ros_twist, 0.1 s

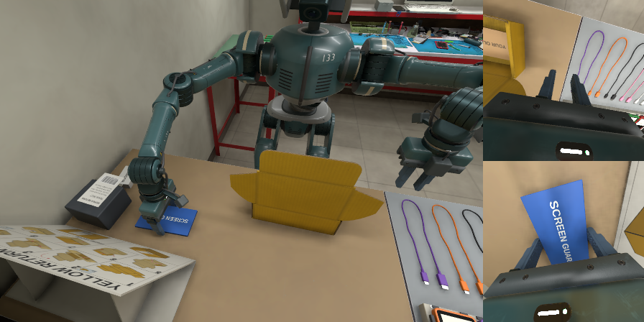R 617 -330 13, 0 -2 -100, 100 6 0, 85. L 463 285 172, -1 0 -100, 0 100 0, 30. Base. Camera 901 -9 606, -68 -20 -71, -26 97 -2

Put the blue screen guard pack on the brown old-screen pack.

right_twist: {linear: {x: 0.001, y: 0.002, z: 0.131}, angular: {x: 0.00, y: 0.00, z: 0.00}}
right_gripper: {position: 0.084}
left_twist: {linear: {x: 0.000, y: 0.000, z: 0.000}, angular: {x: 0.00, y: 0.00, z: 0.00}}
left_gripper: {position: 0.030}
cmd_vel: {linear: {x: 0.000, y: 0.000}, angular: {z: 0.00}}
